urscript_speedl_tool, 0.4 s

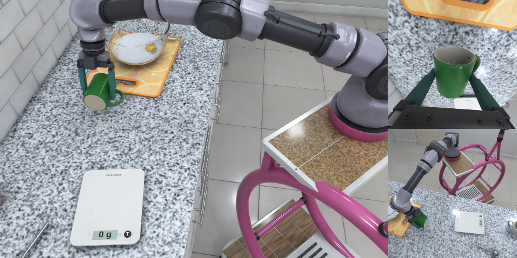R -299 727 793, -4 96 -27, 99 0 -16, 78. Camera 816, 0 75 66, 100 1 0

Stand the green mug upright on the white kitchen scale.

speedl(in_tool([-0.072, 0.025, -0.033, -0.12, 0.14, -0.47]), a=5)
rq_move(40)
